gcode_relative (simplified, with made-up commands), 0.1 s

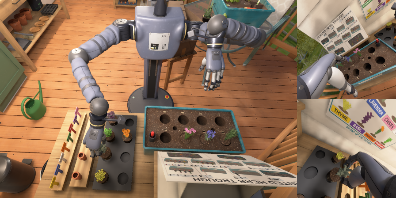R 718 -309 980, -1 0 -100, 94 -33 0, 33, tips 15 22 124, 23 68 125, 6 72 125, -10 41 57, -21 41 52. L 485 169 1191, 0 0 -100, -100 0 0, 96, tips 15 12 123, 21 -106 124, 4 -106 125, -13 -107 122, -28 -104 102. Base. Camera 949 -127 1699, -57 6 -82, 5 100 4

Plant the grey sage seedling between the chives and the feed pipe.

T1 G91 G1 X-1.2 Y5.4 Z18.6 A0.0 B-0.1 C-0.5 S17.9
T1 M100 (ring) 0.0 1.0 -0.4
